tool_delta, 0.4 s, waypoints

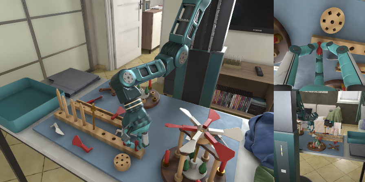R 2 502 457, 0 100 0, -63 0 77, 8, tips 0 -12 152, 11 6 152, -11 6 152. Base. Camera 566, 0 52 86, 100 -1 0

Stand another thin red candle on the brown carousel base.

R500500489500500500492t500513493i481489488m519489488 B500500500
